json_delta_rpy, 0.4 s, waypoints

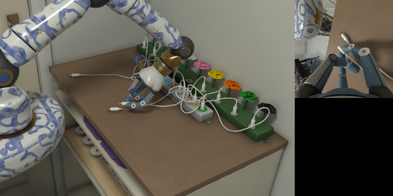R 437 -30 891, -66 19 -73, 70 -21 -69, 17, tips 0 29 101, 10 -2 143, -11 0 144. Base. Camera -67 -922 1585, 45 70 -55, 85 -52 4

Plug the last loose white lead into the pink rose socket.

{"arm": {"position": {"x": 66.9, "y": 10.6, "z": 58.0}, "rotation": {"roll": -7.3, "pitch": -25.7, "yaw": 2.1}, "grip": 0.02, "thumb": {"thumb_x": 0.0, "thumb_y": -0.1, "thumb_z": 0.1}, "index": {"index_x": -16.3, "index_y": -0.1, "index_z": -8.2}, "middle": {"middle_x": 17.3, "middle_y": -2.2, "middle_z": -9.4}}}
